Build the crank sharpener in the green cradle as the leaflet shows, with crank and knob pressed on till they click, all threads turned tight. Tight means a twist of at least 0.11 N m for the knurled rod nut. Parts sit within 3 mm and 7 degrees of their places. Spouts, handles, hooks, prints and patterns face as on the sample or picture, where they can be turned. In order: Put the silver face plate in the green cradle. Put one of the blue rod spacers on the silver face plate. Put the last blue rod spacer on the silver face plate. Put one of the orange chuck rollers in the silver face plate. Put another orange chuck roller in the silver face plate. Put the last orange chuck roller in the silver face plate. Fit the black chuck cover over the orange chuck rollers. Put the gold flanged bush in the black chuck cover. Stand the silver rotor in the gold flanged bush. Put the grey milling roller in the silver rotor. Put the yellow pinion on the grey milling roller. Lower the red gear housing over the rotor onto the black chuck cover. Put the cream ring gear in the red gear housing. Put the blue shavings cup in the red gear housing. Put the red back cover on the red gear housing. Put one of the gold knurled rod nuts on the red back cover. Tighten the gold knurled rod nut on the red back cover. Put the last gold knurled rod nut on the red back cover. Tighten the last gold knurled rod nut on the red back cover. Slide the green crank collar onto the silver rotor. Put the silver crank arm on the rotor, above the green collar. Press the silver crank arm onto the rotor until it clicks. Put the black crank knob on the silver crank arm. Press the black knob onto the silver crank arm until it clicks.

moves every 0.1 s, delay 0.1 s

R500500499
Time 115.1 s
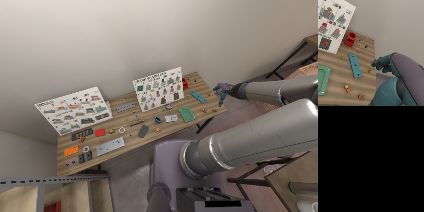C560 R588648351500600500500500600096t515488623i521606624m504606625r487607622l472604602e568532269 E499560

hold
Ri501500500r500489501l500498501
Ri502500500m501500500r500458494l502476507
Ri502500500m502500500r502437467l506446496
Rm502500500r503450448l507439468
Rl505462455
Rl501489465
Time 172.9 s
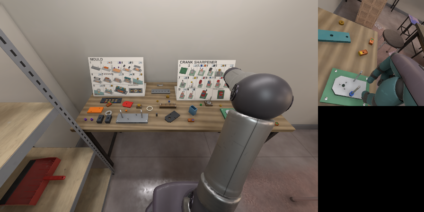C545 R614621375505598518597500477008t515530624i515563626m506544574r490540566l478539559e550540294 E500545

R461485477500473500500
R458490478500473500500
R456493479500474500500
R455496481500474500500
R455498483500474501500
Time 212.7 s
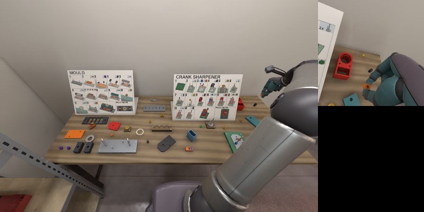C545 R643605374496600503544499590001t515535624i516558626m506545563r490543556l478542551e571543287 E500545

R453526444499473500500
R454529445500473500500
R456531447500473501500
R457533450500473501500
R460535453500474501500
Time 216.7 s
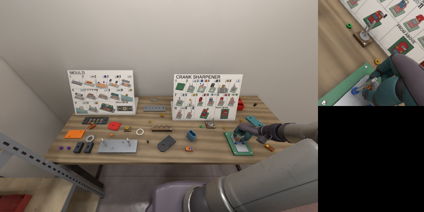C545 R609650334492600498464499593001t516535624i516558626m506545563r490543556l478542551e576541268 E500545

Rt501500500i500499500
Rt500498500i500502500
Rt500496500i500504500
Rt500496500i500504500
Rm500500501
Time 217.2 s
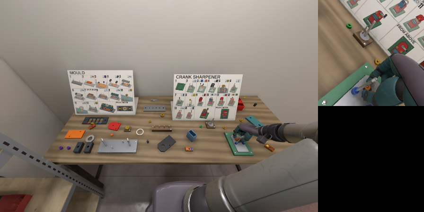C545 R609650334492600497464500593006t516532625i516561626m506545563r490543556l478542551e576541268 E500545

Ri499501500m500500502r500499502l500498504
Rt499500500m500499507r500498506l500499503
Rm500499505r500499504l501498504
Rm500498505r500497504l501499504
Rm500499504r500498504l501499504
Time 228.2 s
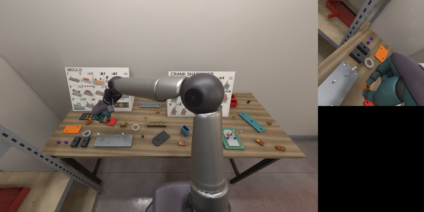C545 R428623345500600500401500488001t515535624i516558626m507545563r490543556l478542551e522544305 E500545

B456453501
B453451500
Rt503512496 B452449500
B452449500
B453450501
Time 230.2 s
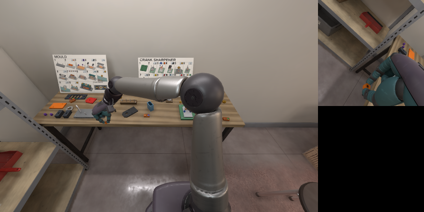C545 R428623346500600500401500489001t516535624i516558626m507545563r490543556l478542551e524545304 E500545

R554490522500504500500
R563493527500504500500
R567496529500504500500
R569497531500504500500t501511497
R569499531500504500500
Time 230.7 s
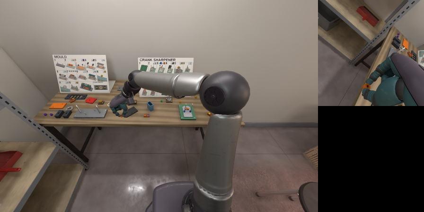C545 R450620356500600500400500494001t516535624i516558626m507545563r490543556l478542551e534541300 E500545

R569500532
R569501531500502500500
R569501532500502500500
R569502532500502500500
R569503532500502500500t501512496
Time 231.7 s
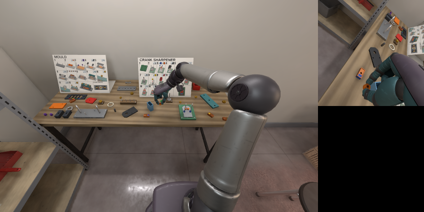C545 R503623381499600500400499499001t515535624i516558626m507545562r490543556l478542551e554545303 E500545

R568512530
R568514529500501499500
R568518528
R566523526
R562528522
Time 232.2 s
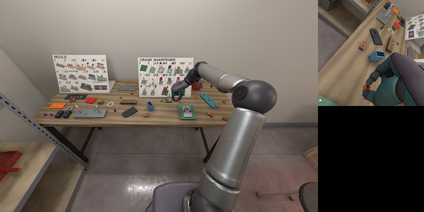C545 R529628392500600500400500501001t515535624i516558626m507545562r490543556l478542551e563554310 E500545

R555532518
R543532511500501500500
R529528505
R516519501
R508510500
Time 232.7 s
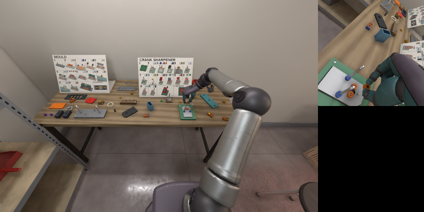C545 R548640398499600500400499501001t515535624i516558626m507545562r490543556l478542551e571564317 E500545

hold
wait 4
R499499499
R498499500
hold
hold
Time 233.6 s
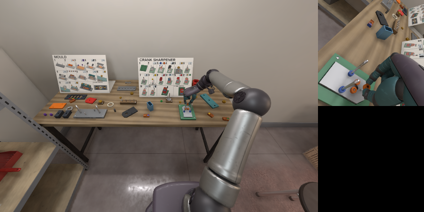C545 R549642398500600500400500502001t515535624i516558626m507545562r490543556l478542551e572566317 E500545

hold
hold
R500504501
R500509502
R500512502500500501500
R500512501
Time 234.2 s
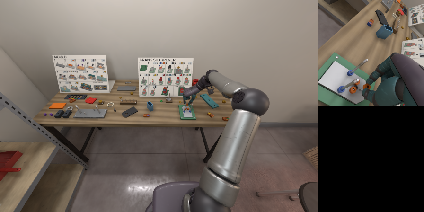C545 R549643399500600500400500502001t515535624i516558626m507545562r490543556l478542551e572566318 E500545

R500509500
hold
hold
hold
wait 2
R500501499
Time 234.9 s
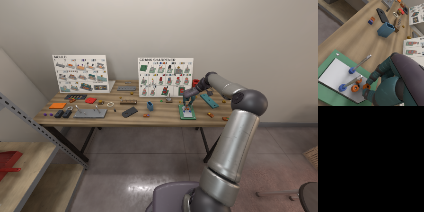C545 R549646399499600500400499502001t515535624i516558626m507545562r490543556l478542551e573568319 E500545

R500502499
hold
R500503499
R499503499
R499504499
R500504499
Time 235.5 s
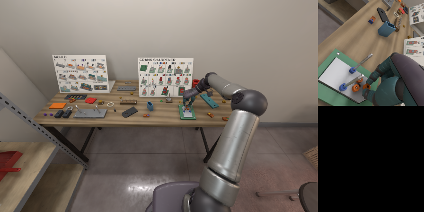C545 R548647399499600500400499502001t515535624i516558626m507545562r490543556l478542551e573569319 E500545

R500505499
R500505499
R500504499
hold
hold
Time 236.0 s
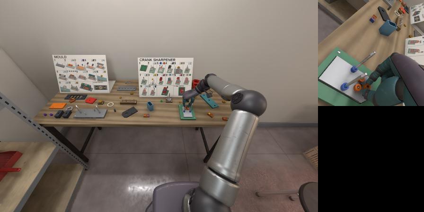C545 R548649399499600500400499502001t515535624i516558626m507545562r490543556l478542551e573569320 E500545

R500500499
hold
hold
Rt502506498i501494498
Rt500499500i500499500
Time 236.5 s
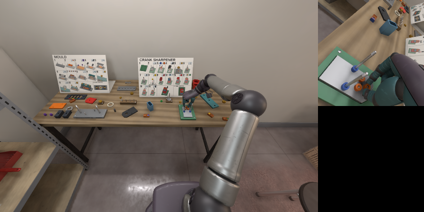C545 R548650399499600500400499502001t515535624i516558626m507545562r490543556l478542551e573570320 E500545

Rt500498500i500502500
Rt500496500i500504500
Ri500504500
Ri499504500m500500501
Rt500499500i499502500m500500502r500499502l500500503
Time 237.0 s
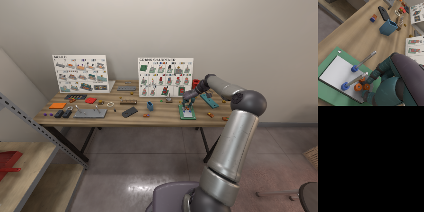C545 R548650399499600500400499502007t515531624i516562626m507545562r490543556l478542551e573570320 E500545

Rm500499507r500498506l500499504
Ri500499499m500499504r500498504l501498506
Rm499499507r500498506l501498503
Rm499500505r500499505l500499502
Rm499500505l500500502
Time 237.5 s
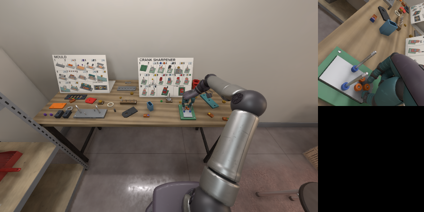C545 R548650399499600500400499502008t515530624i515563625m507543569r490541561l478540556e573570320 E500545

R500495499m500500502
R500488499m500500502r500500501
R500484499r500500501l501500501
Rm500501501
Rl500499501
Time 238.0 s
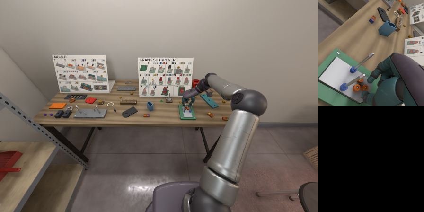C545 R548647399499600500400499502008t515530624i516563625m506543574r490540566l478540558e573569319 E500545

Rl500499501
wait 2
Rt500499500i500502501m500500501
Rt499490502i500513503m499501512
Rt499475502i502526502m498510532
Rt500465499i505534499m498539546
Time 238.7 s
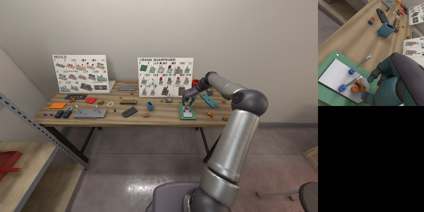C545 R548646399499600500400499502013t515528625i515567627m506543577r490540566l479539560e572568319 E500545

Rt501468497i504527497m498561537
Ri506517496m502544518
Rt500491498m503527502
Ri503503499
hold
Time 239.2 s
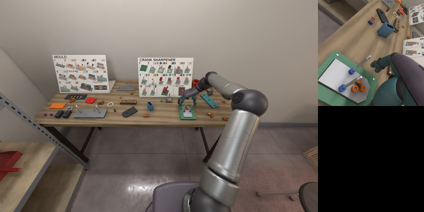C545 R548646399499600500400499502096t515489623i522603625m506600626r490540566l479539560e572568319 E500545

R498493499t500511501i501490500m500489499
R494481499500501500500m500489499
R484469498501504500500t500513501i500490500m500488500
R470461497501508499500t500505501i500502500m500499501
R454463496501512499500t500510500i500498500m500496500r500500498l500501498
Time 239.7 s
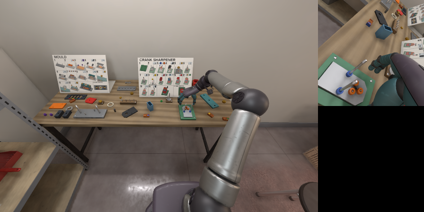C545 R547642399499600500400499503079t515500624i524592626m506594625r490540566l479539560e571566318 E500545

R441470496500515500500t500501500i500499500m500499500r499500500l501500500
R433480496501517500500t500504500i500496500m500496500r500500499l500500499e468471485
R428489495501518500500t500497500m500499500r500500501l500500501e466474487
R427496495501517500500t500503500i500500499m500498500e465478489
R426501494501517500500t500507500i500499500m500497500r500501498l501500498
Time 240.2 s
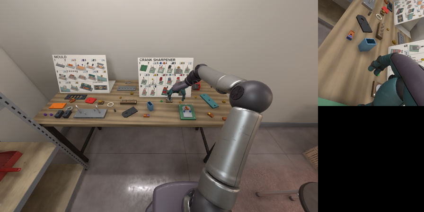C545 R525631399500600501402500522070t515505625i524590626m506590625r490540565l478539559e561554312 E500545

R427505494501516500500t500511499i500497500m500495499r500500497l501500497
R427507494501516500500t500496499i500499500m500501500r500500501l500500501
R427509493501516500500i500501500r500500502l500500502
R427510493501516500500t500491500r500500502
R428511492501516500500
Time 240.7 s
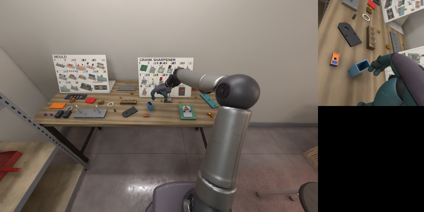C545 R497633397501600501410500543067t515507624i524589626m506589625r490540565l479539559e547549310 E500545

R428512492501516500500
R429514492501517500500
R429516491501517500500
R432520491501518500500
R437524491501518499500
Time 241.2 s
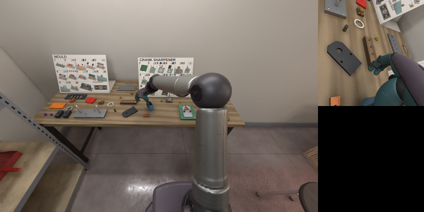C545 R469638395501600501421500562072t515503624i524590626m506590625r490540566l479539559e529548310 E500545

R451527492501516500500
R468527494501512500500
R484523496501508500500
hold
hold
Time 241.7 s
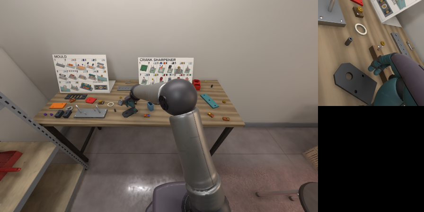C545 R451648393502600502435500576072t515503624i524590626m506590625r490540566l479539559e510551308 E500545

hold
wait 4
R502499499
hold
hold
hold
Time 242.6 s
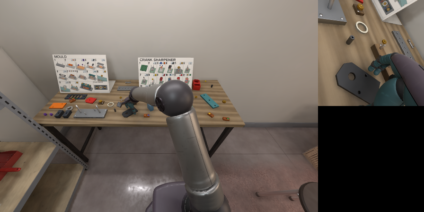C545 R450650392503600502436500577072t515503624i524590626m506590625r490540566l479539559e508552308 E500545

hold
R492503497
R485507496500500501500
R484512495
R489513497
R496510498
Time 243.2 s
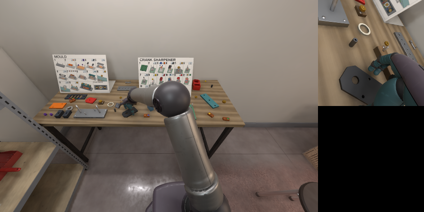C545 R447652392502600502436500577072t515503624i524590626m506590625r490540566l479539559e506553309 E500545

R499505499
hold
hold
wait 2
R501501499501500501500
hold
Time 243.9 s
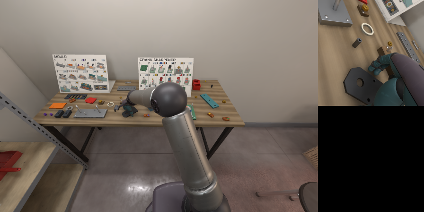C545 R445655392502600502436499577072t515503624i524590626m506590625r490540566l479539559e505554309 E500545

Rm500501500
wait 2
R501501499500500500500t500501500
R501501499499500499500
hold
R501501499499500499500m500499500
R501501499
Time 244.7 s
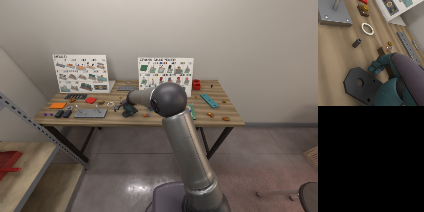C545 R445655392502600502436500577072t515504624i524590626m506591625r490540566l479539559e505554310 E500545

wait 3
R501501499501500500500
R502501499502500501500
Ri500501499
hold
R501501499
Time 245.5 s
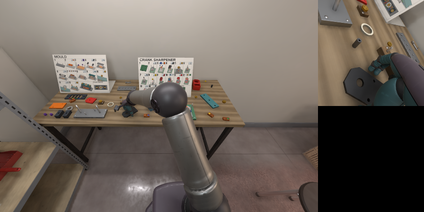C545 R445655392501600503436498577072t515504624i524590625m506590625r490540566l479539559e505554309 E500545

hold
Rt500499500i500500501
hold
hold
R501501499499500500500i500499500
R501501499498500499500
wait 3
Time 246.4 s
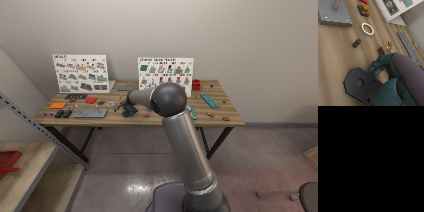C545 R445655392502600502436500577072t515503624i524590625m506590625r490540566l479539559e505554310 E500545

Rm500501500
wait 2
Rt500506500i500495500m500495500
R502501499
Rt500506500i500495500m500495500
Rt500505500i500495500m500495500
Rt500505500i500495500m500495500
Rt500505500i500494500m500495500
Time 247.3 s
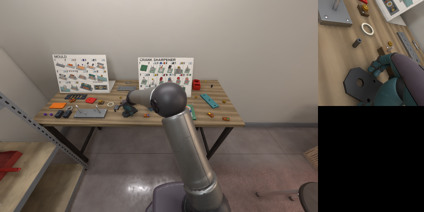C545 R445655392502600502436500577062t515509624i524587625m506585625r490540566l479539559e505554310 E500545

Rt500504500m500495500
Rt500499500i500494500m500501500
Rm500501500
Ri500495500
Ri500495500
hold
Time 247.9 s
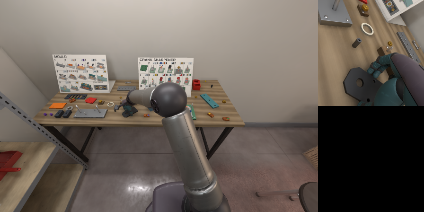C545 R445655392502600502436500577058t515510624i524582625m506582625r490540566l479539559e505554310 E500545

Ri500495500
Rt500504500i499499500m500499500
Rt500509500i499497500m500496500r500500498l500500499
Rt500513499i499495500m500494499r500500497l501500497
Ri500493500
Rt501512499i500492499m500494499r500500497l501501497
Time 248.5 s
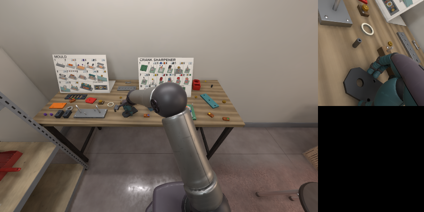C545 R445655392502600502436500577054t515512624i524581625m506581625r490540564l479539557e505554310 E500545

Rr500500497
Rl500500498
Rm500494499r500500497l500500498
hold
Rr500501497l500501498
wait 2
Rr499501499l500501498
R502498499
R502493499
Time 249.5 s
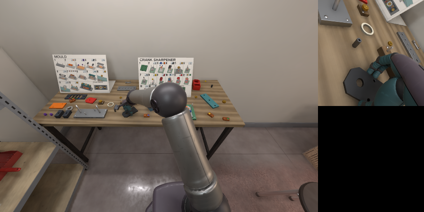C545 R445655392502600502436500577054t515512624i524581625m506581625r490541557l478541551e505554310 E500545

R502489499r500501499
R501486499
R501487499
hold
hold
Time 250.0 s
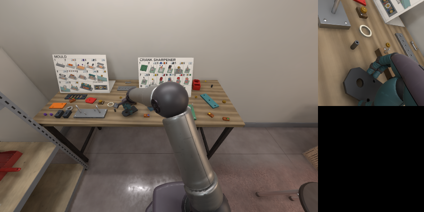C545 R445651391502600501436500577053t515512624i524580625m507581625r490542556l478542551e506553308 E500545

hold
hold
R502486498
R505472496
R513455492
R521445487
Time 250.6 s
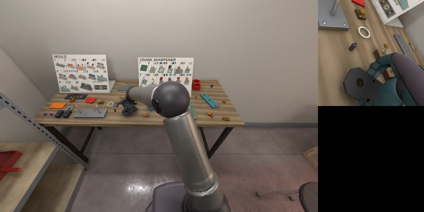C545 R446648391502600501436500577053t515512624i524580625m507581625r490542556l478542551e506552307 E500545

R532442482500502500500
R540443478500504500500
R549449474500510500500
R555454473500515500500
R559460472500519500500
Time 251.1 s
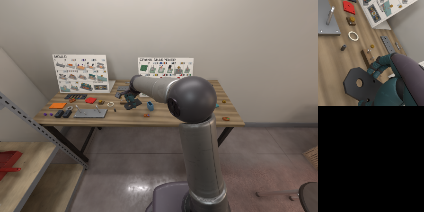C545 R457627385502600502439500580053t515512624i524580625m507581625r490542556l478542551e516540293 E500545

R562465473499522500500
R564471474499524500500
R565475477499525500500
R564480479500526500500
R562483482500526499500
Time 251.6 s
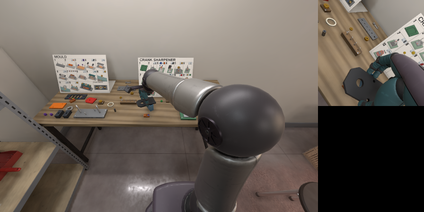C545 R481614375502600500465500594053t515512624i524580625m507581625r490542556l478542551e525532273 E500545

R560486485500526499500
R557489488500526499500
R555491491500526500500
R552493494500526500500
R550495497500526500500
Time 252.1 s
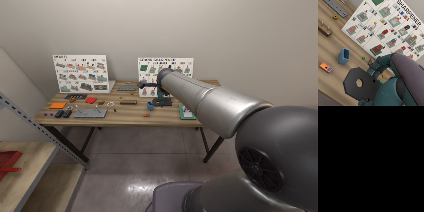C545 R504608369502600500499500600053t515512624i524580625m507581625r490542556l478542551e533530261 E500545

R547496499500526499500
R544498502500526499500t502512499i499493500m499494499r500501499
R542499504500526499500
R539501507500526500500
R537502508500526500500
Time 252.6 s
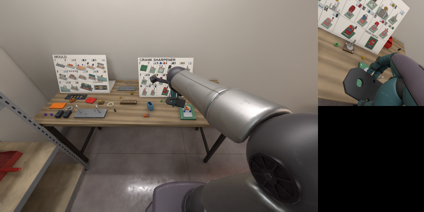C545 R522607368502600499534500594053t516512624i524580625m506580625r490543556l478542551e534530259 E500545

R535503510500526500500
R533504512500526500500
R530505514500526499500
R529507516500526499500e479505530
R526508517500526499500
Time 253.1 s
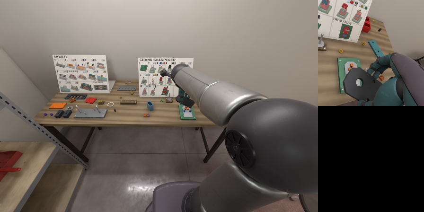C545 R535608373501600498564500577053t516512624i524580625m506580625r490543556l478542551e530531266 E500545

R523508519500526500500
R521509520500526500500t499512499m500495499
R519511521500526500500
R517513522501526500500
R514515523501526500500
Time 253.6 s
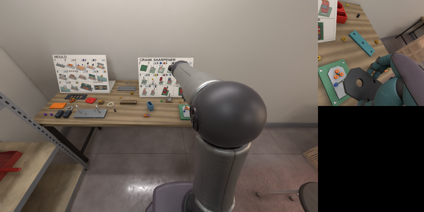C545 R544612380501600498587501549053t515512624i524580625m506580625r490543556l478542551e522534280 E500545

R512518523500526499500
R509520522500526500500
R506523519500525500500
R505524515500523500500
R502524510500518500500
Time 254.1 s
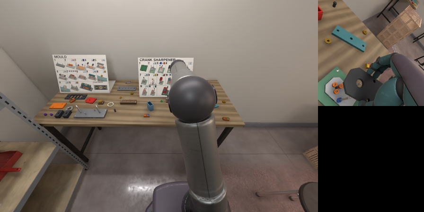C545 R549619389500600498599500516053t515512624i524580625m506580625r490543556l478542551e514543298 E500545

R501522505500513500500
R501515501
hold
R501502499
hold
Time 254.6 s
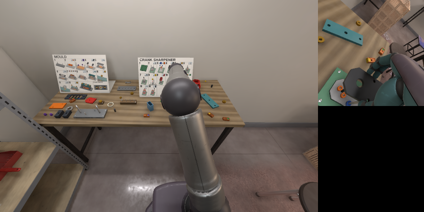C545 R549627391500600498600500498053t515512624i524580625m506580625r490543556l478542550e512549306 E500545

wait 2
R501500499
R501501499
R500503499
R500505499
R500506499
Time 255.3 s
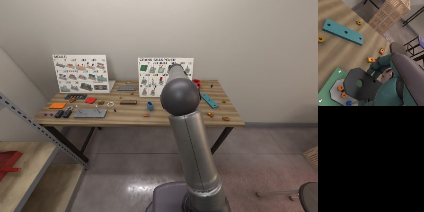C545 R549628392500600498600500498053t515512624i524580625m506580625r490543556l478542550e511549306 E500545

R501506499
R501505499
R501505499
R501504500
hold
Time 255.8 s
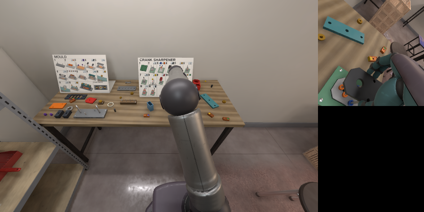C545 R549630392500600498600500498053t515512624i524580625m506580625r490543556l478542550e511550307 E500545

hold
hold
hold
R501509499
R501518499
R501526499
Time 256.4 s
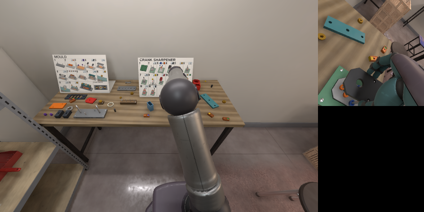C545 R549632392500600498600500498053t515512624i524580625m506580625r490543556l478542550e511550307 E500545

R501529499
R501530499
R501529499
R501524499
R501518499
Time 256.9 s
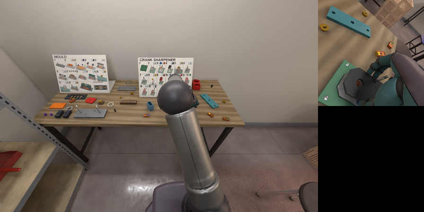C545 R549643392500600497600500498053t515512624i524580625m506580625r490543556l478542550e509553311 E500545

R501510499
hold
hold
hold
hold
Rt501506500i500497500m500498500
